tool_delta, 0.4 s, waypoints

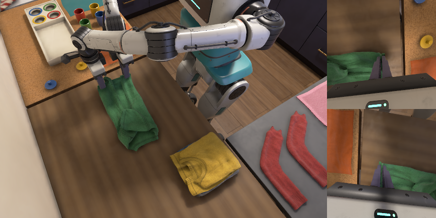R -174 756 638, -1 100 2, 53 2 -85, 7. L -274 754 578, -2 100 2, -52 -3 85, 6. Base. Camera 808, -1 86 52, 100 1 0

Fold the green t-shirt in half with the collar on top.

R497518450507501502501 L503484450493500502498 B500500500
